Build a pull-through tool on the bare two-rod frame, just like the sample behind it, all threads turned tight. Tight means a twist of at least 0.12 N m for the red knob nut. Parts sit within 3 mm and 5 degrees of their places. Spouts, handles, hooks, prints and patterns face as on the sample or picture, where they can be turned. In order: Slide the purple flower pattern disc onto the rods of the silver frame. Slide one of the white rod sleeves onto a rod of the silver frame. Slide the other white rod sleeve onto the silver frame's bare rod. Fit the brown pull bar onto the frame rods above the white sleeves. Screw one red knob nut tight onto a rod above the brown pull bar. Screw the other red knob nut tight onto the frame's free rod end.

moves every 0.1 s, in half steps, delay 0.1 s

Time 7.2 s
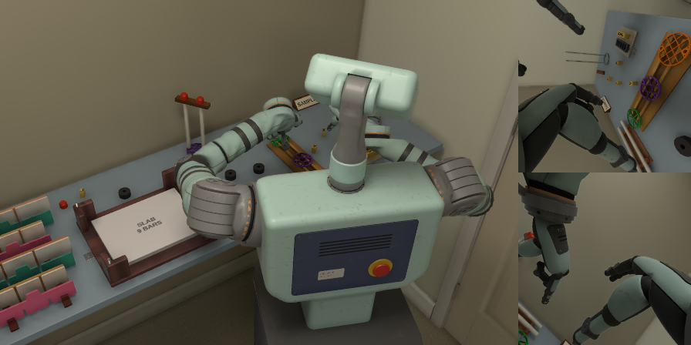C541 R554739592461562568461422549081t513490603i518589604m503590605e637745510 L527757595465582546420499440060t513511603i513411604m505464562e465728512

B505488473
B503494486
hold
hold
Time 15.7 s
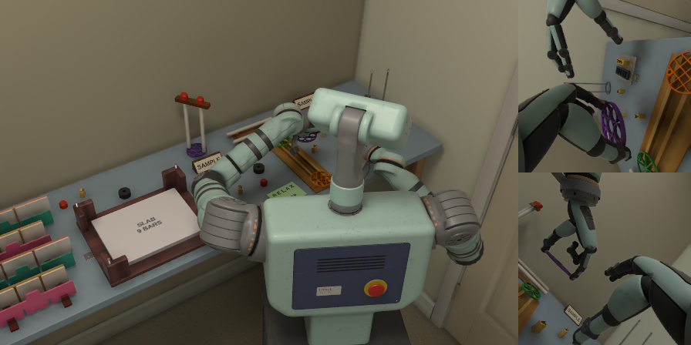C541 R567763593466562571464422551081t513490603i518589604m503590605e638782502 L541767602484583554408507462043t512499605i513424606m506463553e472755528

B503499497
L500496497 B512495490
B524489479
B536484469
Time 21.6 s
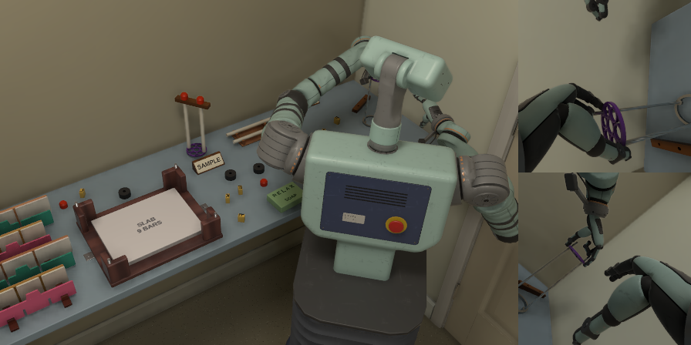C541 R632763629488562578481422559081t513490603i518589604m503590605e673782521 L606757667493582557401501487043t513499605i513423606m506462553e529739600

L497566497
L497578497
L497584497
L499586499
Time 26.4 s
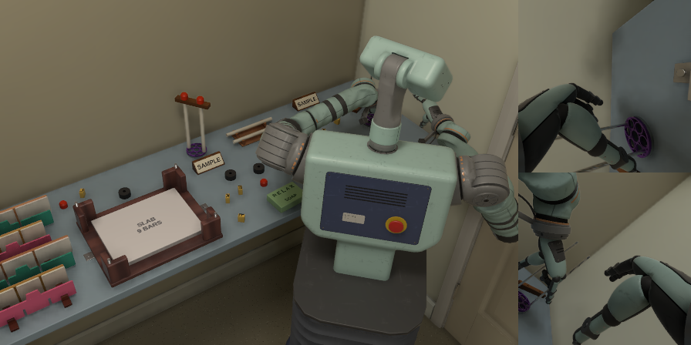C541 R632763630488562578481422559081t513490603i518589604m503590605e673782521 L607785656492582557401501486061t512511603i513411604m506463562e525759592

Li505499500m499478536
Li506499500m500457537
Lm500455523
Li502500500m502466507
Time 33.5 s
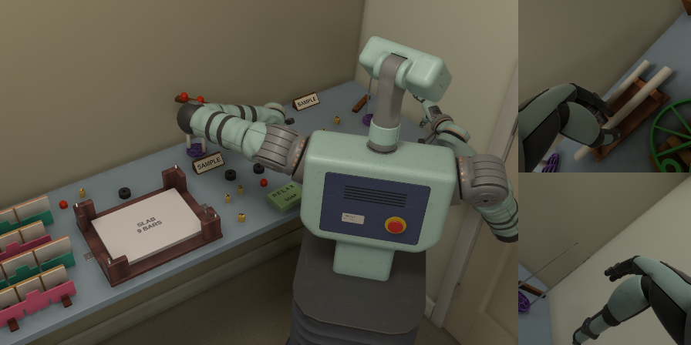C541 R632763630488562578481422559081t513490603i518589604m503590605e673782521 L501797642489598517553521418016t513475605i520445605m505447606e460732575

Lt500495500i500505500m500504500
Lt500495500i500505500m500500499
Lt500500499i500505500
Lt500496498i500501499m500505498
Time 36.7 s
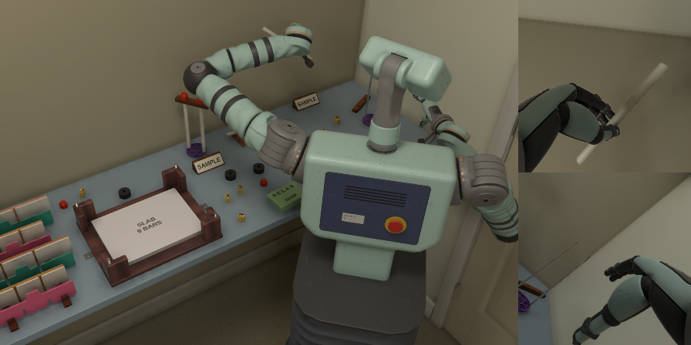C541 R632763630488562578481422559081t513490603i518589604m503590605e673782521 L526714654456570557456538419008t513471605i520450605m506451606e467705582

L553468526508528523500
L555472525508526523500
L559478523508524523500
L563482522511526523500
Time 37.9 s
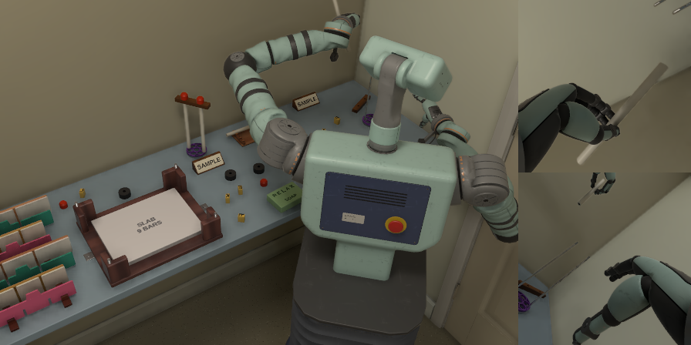C541 R632763629488562578481422559081t513490603i518589604m503590605e673782521 L571706668470528591408515465008t514471605i520450605m506451606e493708599

L591524487522518520500t499493498m500503498e562516518
L589528486522518520500
L577532487520514517500
L555538491515510513500
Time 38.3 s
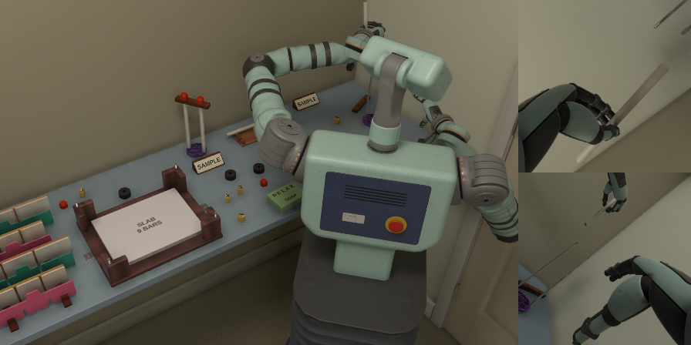C541 R632763630488562578481422559081t513490603i518589604m503590605e673782521 L591711666480508598402504480008t513470605i520450605m506450606e506712603

L528540495508506506500
L507536496
L499518496500502500500
L497504497
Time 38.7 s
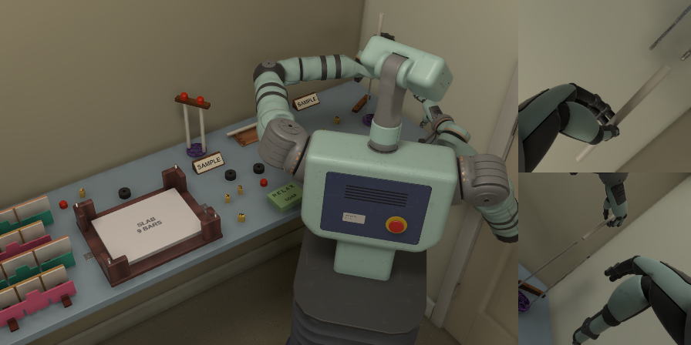C541 R632763630488562578481422559081t513490603i518589604m503590605e673782521 L600720665484500599401500484008t513470605i520450605m506450606e512718604

hold
hold
hold
hold
L494496497
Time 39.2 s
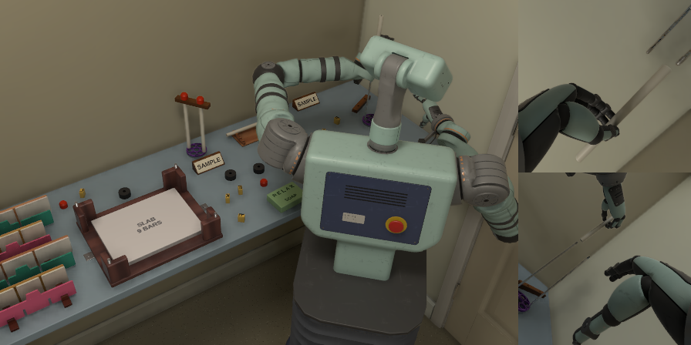C541 R632763629488562578481422559081t513490603i518589604m503590605e673782521 L599721665485500599401500485008t513470605i520450605m506450606e511719604

hold
hold
hold
L497500500504500501500
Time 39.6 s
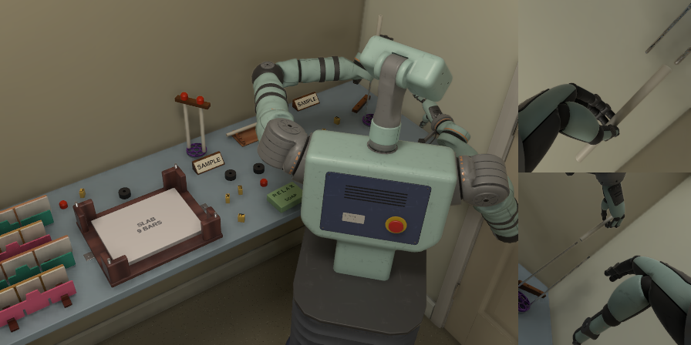C541 R632763629488562578481422559081t513490603i518589604m503590605e673782521 L599721665485500599401500485008t513470605i520450605m506450606e511719604

L496502501507500502500
Lt501493498
hold
L499496496
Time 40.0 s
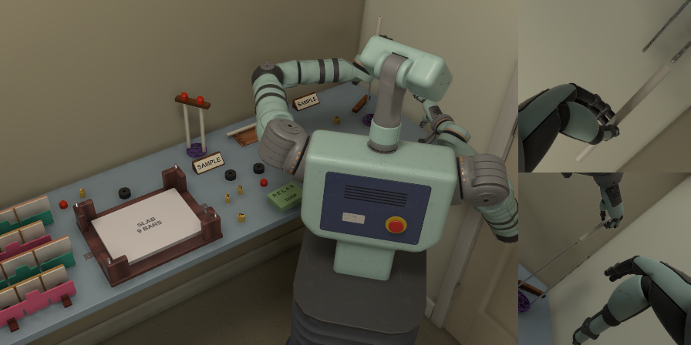C541 R632763630488562578481422559081t513490603i518589604m503590605e673782521 L599721666485497599401499485008t513470605i520450605m506450606e511720603

hold
hold
L499502499501500501500
L497508497
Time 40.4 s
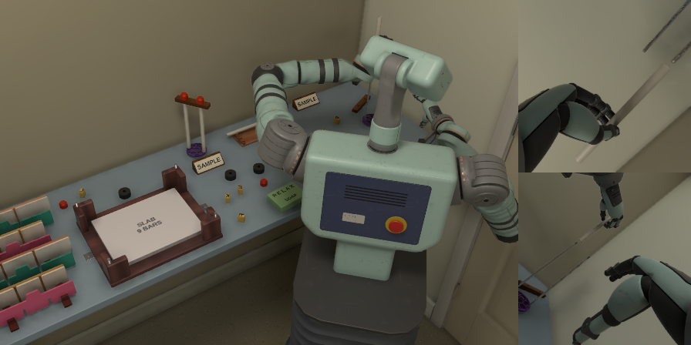C541 R632763629488562578481422559081t513490603i518589604m503590605e673782521 L599721666485497599401499485008t513470605i520450605m506450606e511720603

L499512496
L500514497
L499514499
L497512497e500502500
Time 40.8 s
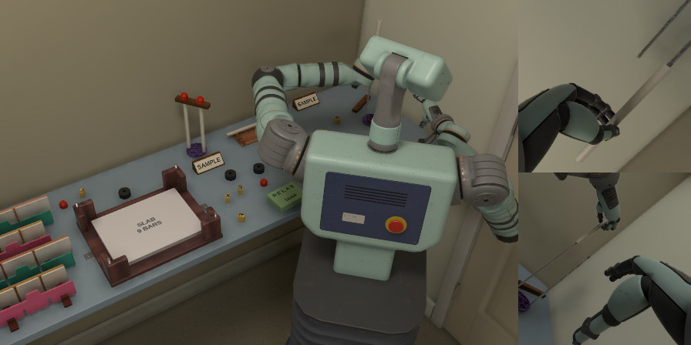C541 R632763629488562578481422559081t513490603i518589604m503590605e673782521 L599725666485496599401499485008t513470605i520450605m506450606e511722603

L497506497
hold
hold
L500518497
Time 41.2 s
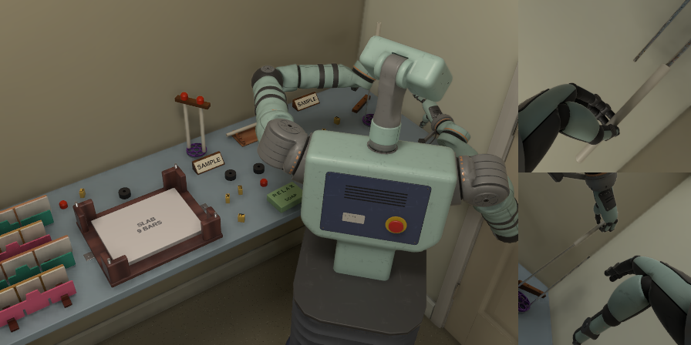C541 R632763629488562578481422559081t513490603i518589604m503590605e673782521 L598727666485496599401499485008t513470605i520450605m506450606e510722603

L500542497501500501500
L499556499
L499564499
L499580499e507548493
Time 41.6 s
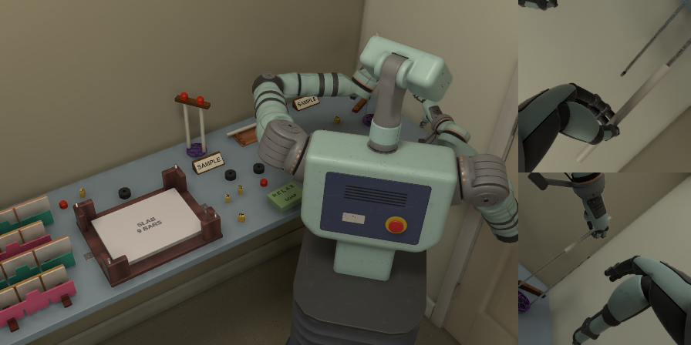C541 R632763630488562578481422559081t513490603i518589604m503590605e673782521 L599736666485496599401498485008t513470605i520450605m506450606e511727603

L497594497e510554490
L497600497e513558487
L497596497e514556486
L500582497e514548486
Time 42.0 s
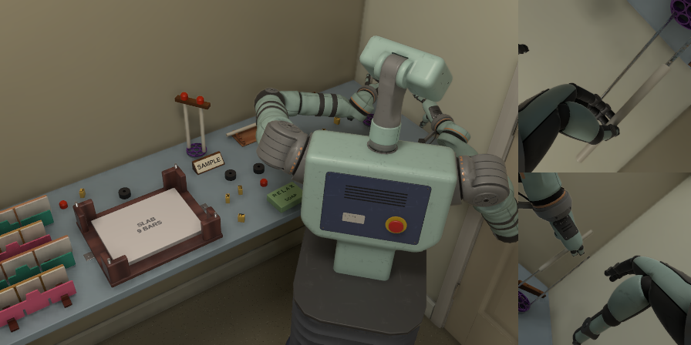C541 R632763629488562578481422559081t513490603i518589604m503590605e673782521 L599758666485496599401498485008t513470605i520450605m506450606e513739601

L500562497e514536489
L497544497
L497530497
L499522499
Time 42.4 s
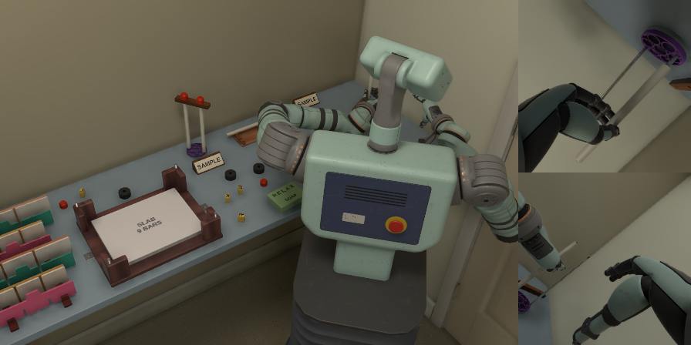C541 R632763630488562578481422559081t513490603i518589604m503590605e673782521 L599771665485496599401498485008t513470605i520450605m506450606e515747598

L499520499
L499512499
hold
hold
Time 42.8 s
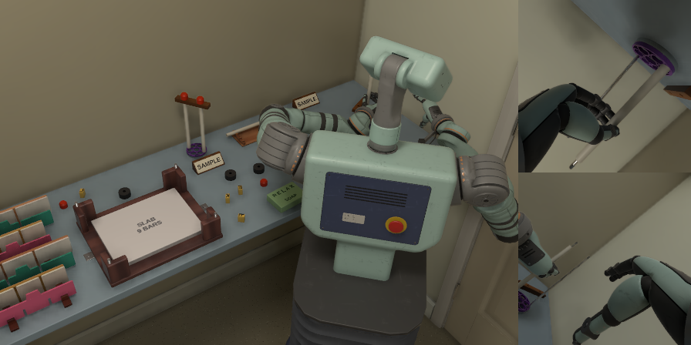C541 R632763629488562578481422559081t513490603i518589604m503590605e673782521 L599775666485496599401498485008t513470605i520450605m506450606e516750597

Lt501495498m499503499
Lt500498500i500501500m500501500
Lt500501500i500499500m500499500
Lt500501500i500498500m500499500
Lt500502500i500498500m500498500
Lt500502500i500497500m500497500
Lt500506500i500494500m500494500
Lt500508500i500493500m500493499
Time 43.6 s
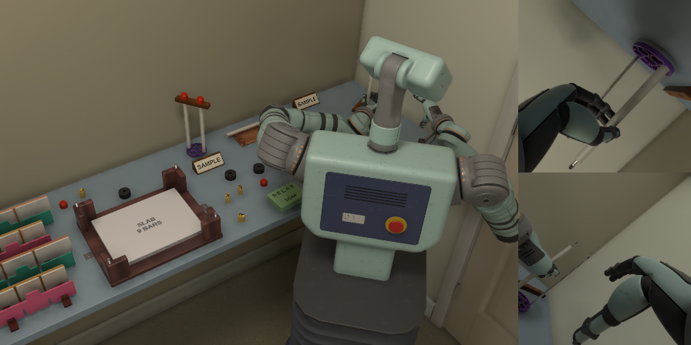C541 R632763630488562578481422559081t513490603i518589604m503590605e673782521 L599775666485496599401498485012t513473605i520447605m506448606e516750597

Li500496500m500495499
Lt500503499
hold
hold
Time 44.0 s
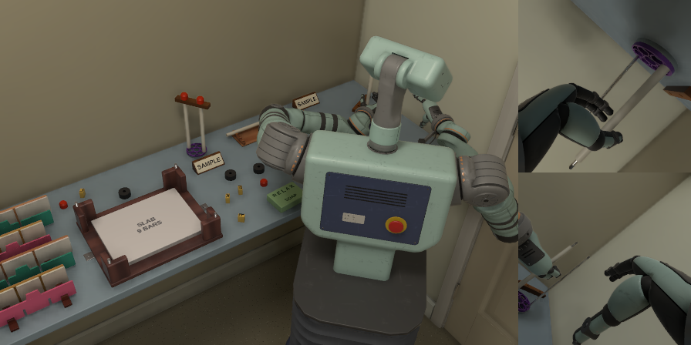C541 R632763629488562578481422559081t513490603i518589604m503590605e673782521 L599775666485496599401498485026t513480605i520441605m506441605e516750597

hold
hold
L502492476
L505488456
L502486448
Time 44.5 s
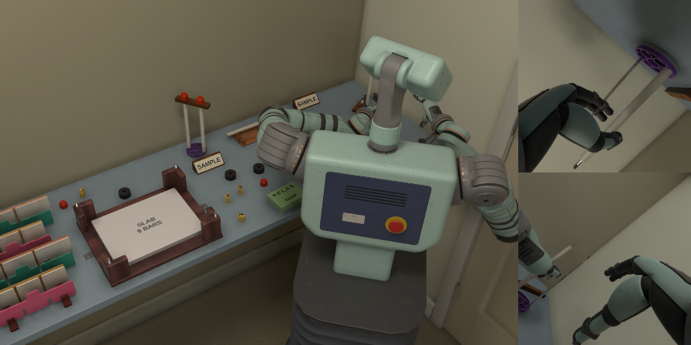C541 R632763630488562578481422559081t513490603i518589604m503590605e673782521 L599774662485496599401498485026t513480604i520441605m506441605e515750597

L495484452497498497500e486504497
L478476469493498493500
L458468488487498490500
L435460508479496484500
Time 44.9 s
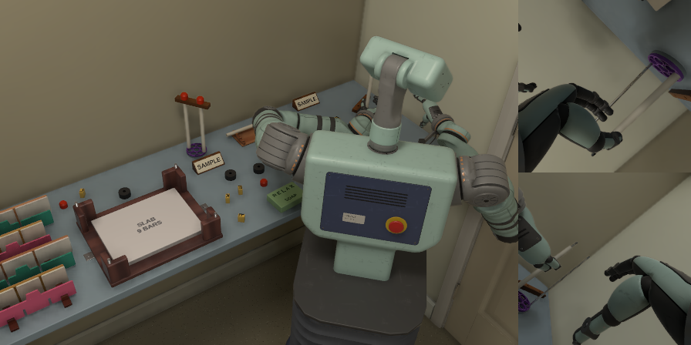C541 R632763629488562578481422559081t513490603i518589604m503590605e673782521 L596770654484501599401501484026t513480604i520441605m506441605e511751596

L419454520475494480500
L411450526473492478500e422450498
L411448526472492480500
L409450524473492481500
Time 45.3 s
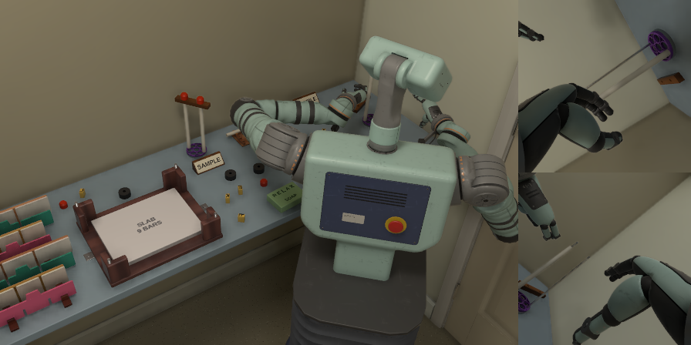C541 R632763630488562578481422559081t513490603i518589604m503590605e673782521 L578762659481522596403511478026t513480604i520441605m506441605e495744596

L408452523473492481500
L408454520473492481500
L406454519473490481500e435434471
L406456516473486481500e445434470
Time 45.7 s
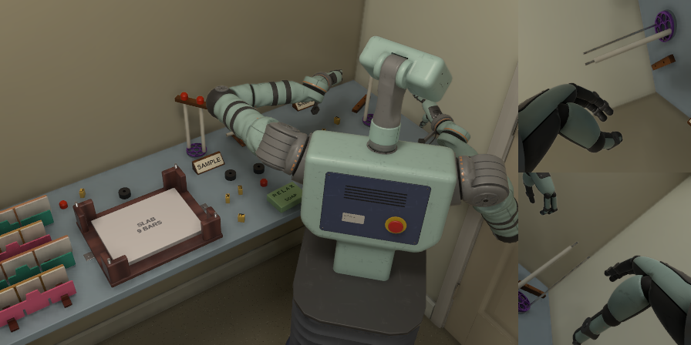C541 R632763630488562578481422559081t513490603i518589604m503590605e673782521 L558753664481544588407520470026t513480604i520441605m506441605e479731592

L406460513473486481500e448438464
L408464509475484483500
L411470506476482484500
L417476500478480483500
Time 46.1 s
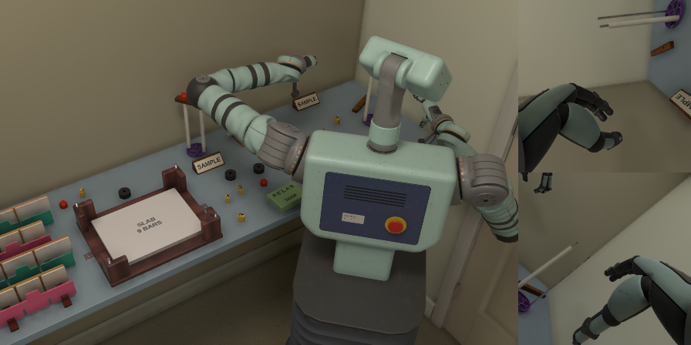C541 R632763629488562578481422559081t513490603i518589604m503590605e673782521 L538746666479563575414525455026t513480604i520441605m506441605e467717584

L421482496480476483500
L429488493482474484500
L435496491485474484500
L444502488487472484500
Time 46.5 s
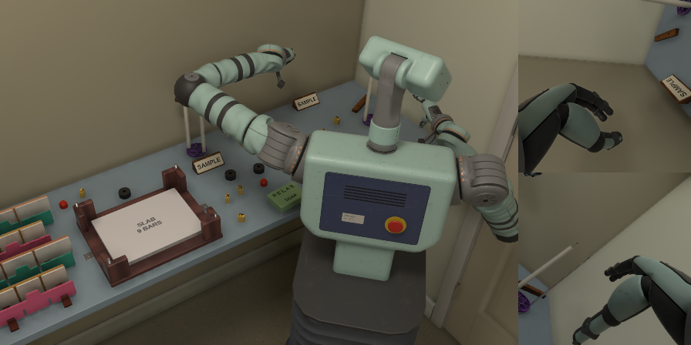C541 R632763630488562578481422559081t513490603i518589604m503590605e673782521 L521743665476576561427527437026t513480604i520441605m506441605e460710576

L451508487489470486500
L458510485490470487500
L462514484492470486500
L469518483493470484500
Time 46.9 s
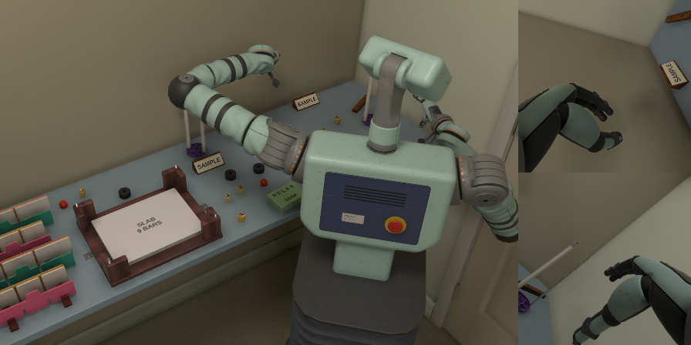C541 R632763630488562578481422559081t513490603i518589604m503590605e673782521 L510746662473583548446529421026t513480604i520441605m506441605e457709571

L472520483495470486500
L475524483495468486500
L480526483496468484500
L483528483497468486500
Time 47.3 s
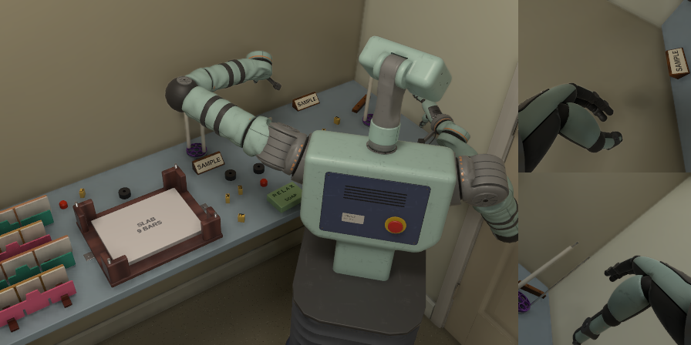C541 R632763630488562578481422559081t513490603i518589604m503590605e673782521 L504752659474589538470530409026t513480604i520441605m506441605e455709569

L483528483497470486500
L486530483497470486500e501504507
L487530484497468486500e504506510
L489530486497468486500e506516511
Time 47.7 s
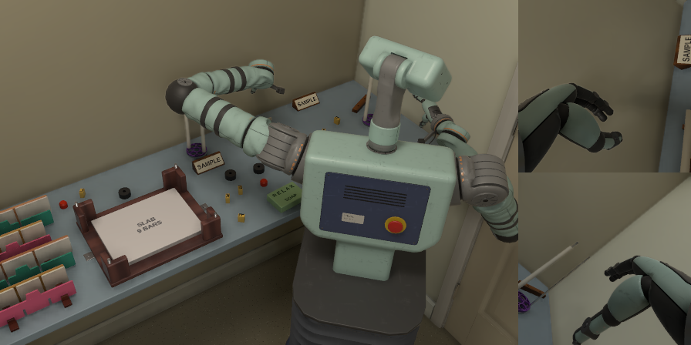C541 R631763630488562578481422559081t513490603i518589604m503590605e673782521 L500759655476592531496530405026t513480604i520441605m506441605e455711569

L492532486497468486500
L493532484499468484500
L492534483499470484500
L493534484497470486500
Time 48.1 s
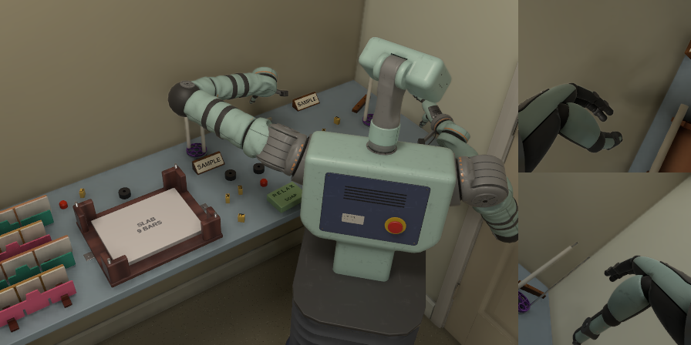C541 R632763630488562578481422559081t513490603i518589604m503590605e673783522 L498767652480595524522528407026t513480604i520441605m506441605e456714571

L493534484497468486500
L495536486499470484500
L494542489499472487500
L493552496500480492500
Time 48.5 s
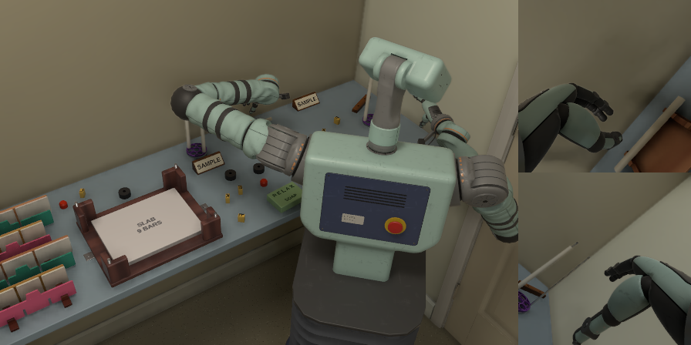C541 R632763630488562578481422559081t513490603i518589604m503590605e673783522 L497776649487597518546523414026t513480604i520441605m506441605e457719573

L491560503500490494500
L493554504
L496538504
L499518501
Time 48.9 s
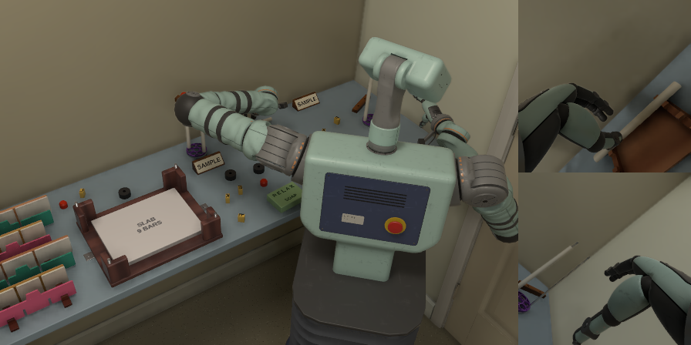C541 R632763630488562578481422559081t513490603i518589604m503590605e673783522 L495788650489598517553520418026t513480604i520441605m506441605e459725575

hold
hold
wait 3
L503496497
hold
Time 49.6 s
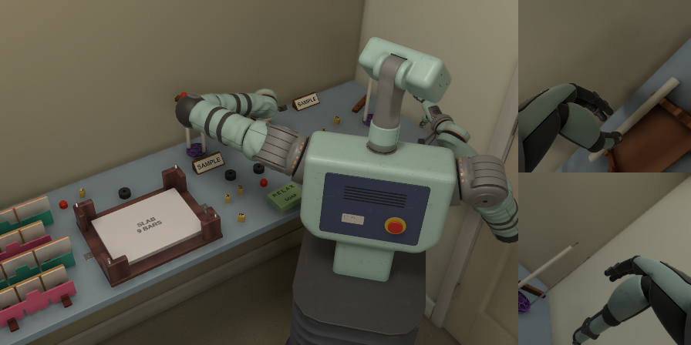C541 R632763630488562578481422559081t513490603i518589604m503590605e673783522 L495790651489598517553520417026t513480604i520441605m506441605e459727576

hold
L501496499
hold
L501500499
L499512501
L497524503
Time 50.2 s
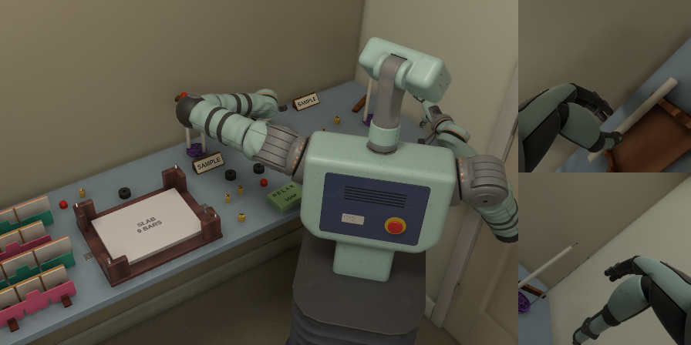C541 R632763630488562578481422559081t513490603i518589604m503590605e673783522 L495791651489598517553520417026t513480604i520441605m506441605e460727576

L497528503
L497526503
L499514501
hold
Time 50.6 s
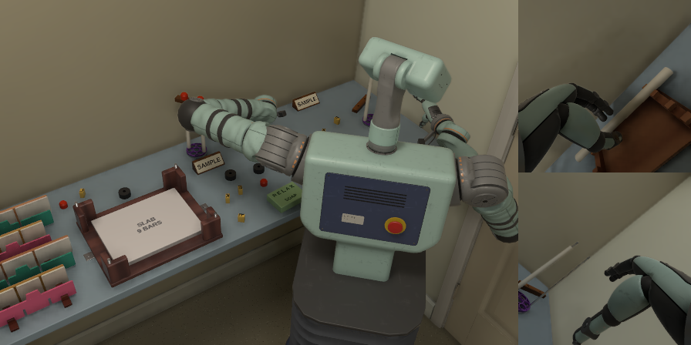C541 R632763630488562578481422559081t513490603i518589604m503590605e673783522 L494797652489598517553520417026t513480604i520441605m506441605e461731577

L500496497
hold
Lt500499500i500503500m500503500
Lt500496500i500505500m500505500
Li500505500
Li500505500m500505500
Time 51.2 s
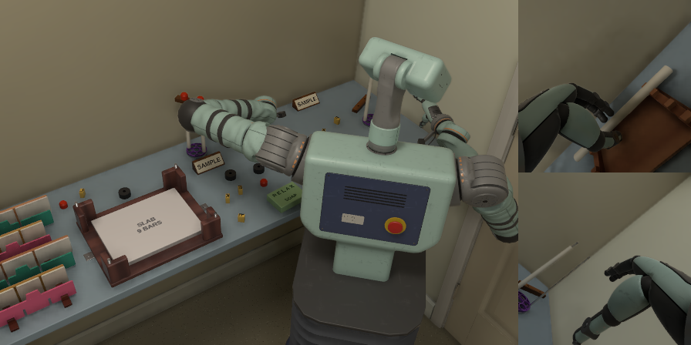C541 R632763630488562578481422559081t513490603i518589604m503590605e673783522 L494797652489598517553520417020t513478604i520445605m506444605e461731577

Lt500497500i500505500m500505500
Li500505500m500505500
Lt500497500i500506500m500505500
Lt500497500i500506500m500505500
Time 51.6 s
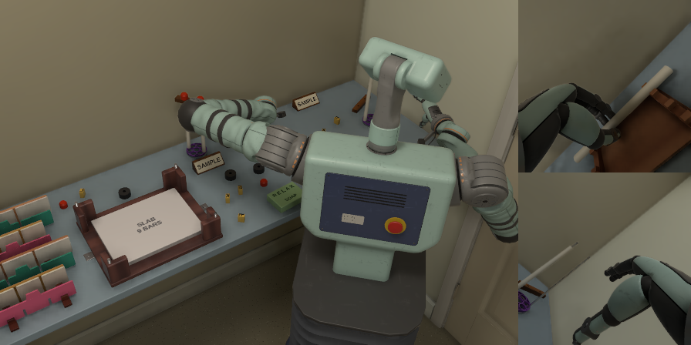C541 R632763630488562578481422559081t513490603i518589604m503590605e673783522 L494797652489598517553520417012t513475604i520450606m506450605e461731577

Lt500496501i500506500m500505500
Lt500499500i499502499m499501499
Lt500495498i498503498m499502498
hold
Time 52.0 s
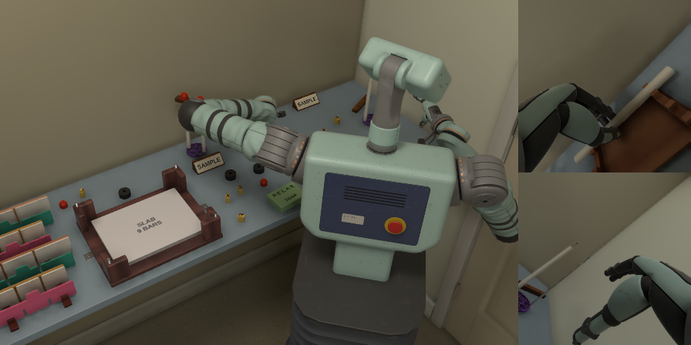C541 R632763630488562578481422559081t513490603i518589604m503590605e673783522 L494797652489598517553521417009t513474605i521453606m506452606e461731577

hold
hold
hold
L500474497
L501452496
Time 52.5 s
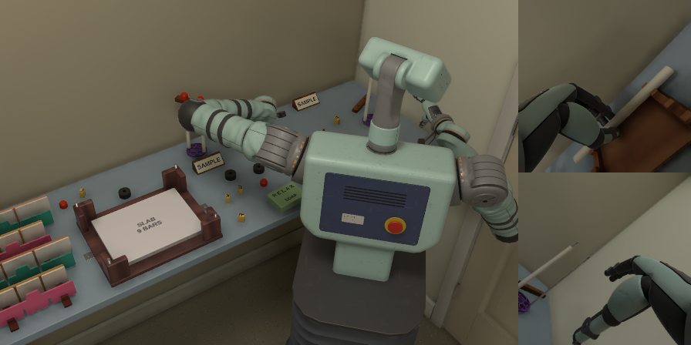C541 R632763630488562578481422559081t513490603i518589604m503590605e673783522 L494797652489598517553520417008t513473604i520453606m505452605e461731577

L503438497e496464499
L503432497500502503500
L509432494501504504500
L513432493503508506500
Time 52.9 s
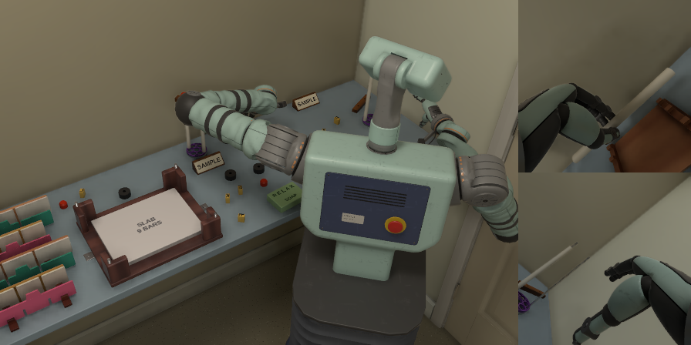C541 R632763630488562578481422559081t513490603i518589604m503590605e673782521 L494785652488598517552521417008t512473604i520453605m505452605e459724576

L524422490506516511500
L533414485505520517500
L538408482508524520500
L541408482510526521500
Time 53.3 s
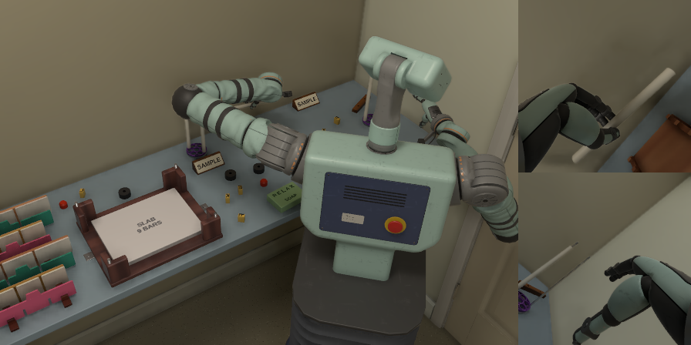C541 R632763630488562578481422559081t513490603i518589604m503590605e673782521 L499769650482596522541528413008t512473604i520453605m505452605e458718574

L544408482508528520500
L543410484508528520500
L544412485510526521500
L545414486508526523500e510474510
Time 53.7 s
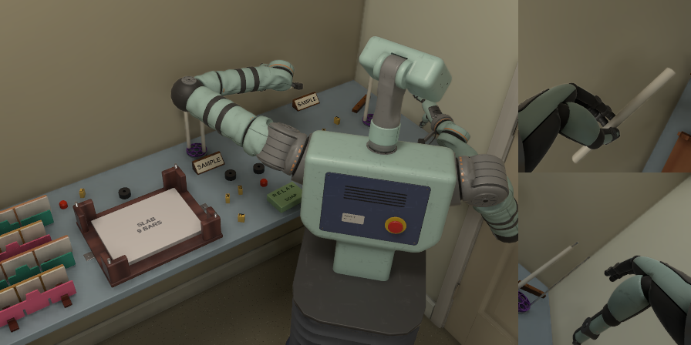C541 R632763630488562578481422559081t513490603i518589604m503590605e673782521 L508749647474590534517539409008t512473604i520453605m505452605e458711574

L547416488507528521500e513474510
Re500500503 L548420489508528520500e514478512
L551424492508528520500
L552424496510528521500
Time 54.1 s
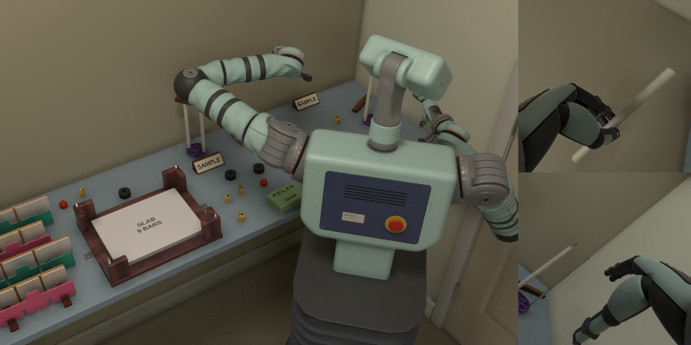C541 R632763629488561578481422559081t513490603i518589604m503590605e673782521 L518731645467583545491545411008t512473604i520453605m505452605e461706575

L552426499510528521500
L552432499508526520500
L555436499508526520500
L558440502510528521500
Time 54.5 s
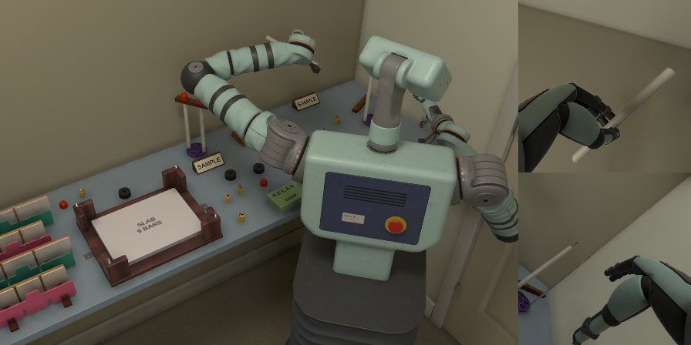C541 R632763630488562578481422559081t513490603i518589604m503590605e673782521 L529716645465574557466547418008t512473604i520453605m505452605e465703580

L561446508510528521500
L562450509508528520500
L564458511510528519500
L566464514511528520500
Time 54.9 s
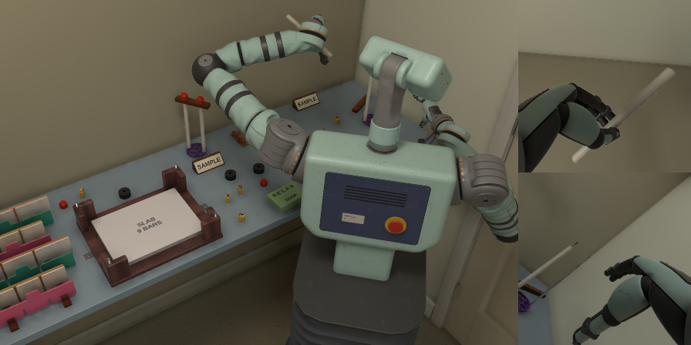C541 R632763630488562578481422559081t513490603i518589604m503590605e673782521 L543704648467565568443544431008t512473604i520453605m505452605e473701586

L568472515512528521500
L569478516514528520500e538500525
L570486518514526520500e541502525
L572492519515526519500e544506525
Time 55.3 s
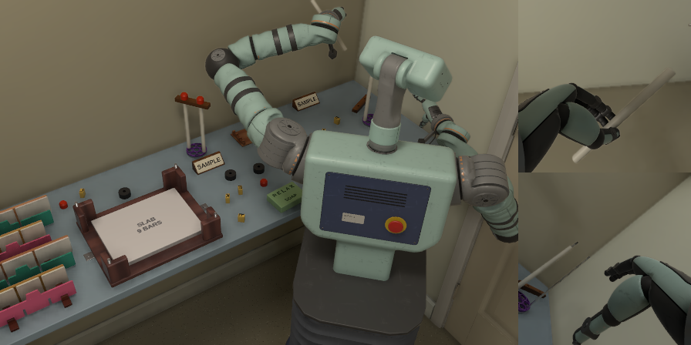C541 R632763630488562578481422559081t513490603i518589604m503590605e673782521 L558698652473554580424539448008t512473604i520453605m505452605e481700592

L573500521515526519500
L573506521517526520500
L573514521518524519500
L573520521521522519500
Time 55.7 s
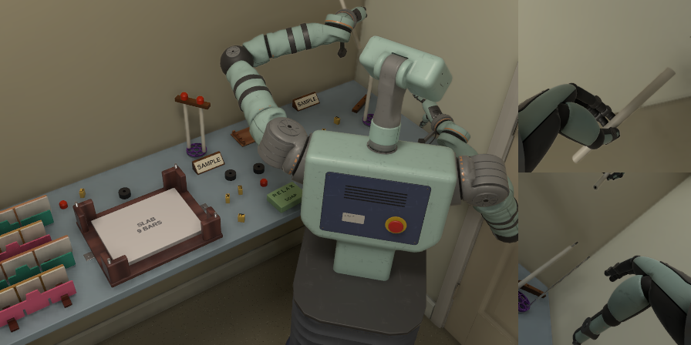C541 R632763630488562578481422559081t513490603i518589604m503590605e673782521 L574697657482541590410530468008t512473604i520453605m505452605e491702597

L572524519521522519500
L570528518521522519500
L569534516522520520500
L569538516522518520500
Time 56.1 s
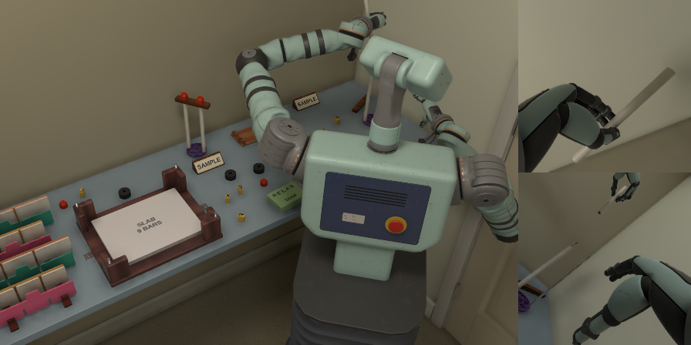C541 R632763630488562578481422559081t513490603i518589604m503590605e673782521 L591702662493524597403520487008t512473604i520453605m505452605e501707601

L569538516524518519500
L565540515524518519500
L554546512521516516500e542524506
L538548508514512512500
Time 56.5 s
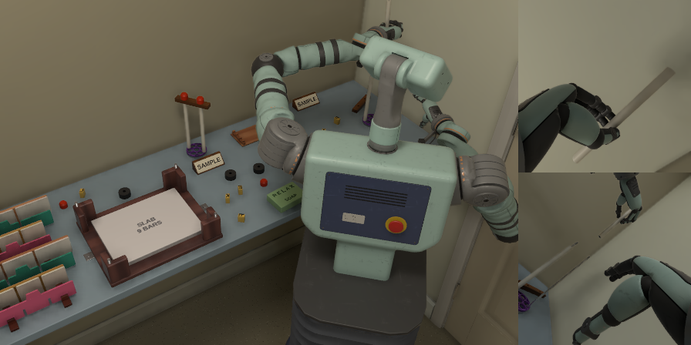C541 R632763630488562578481422559081t513490603i518589604m503590605e673782521 L607710666503507600400506503008t512473604i520453605m505452605e512712603

L518544504508506506500
L503538500
L497520497500500500500
L497504497
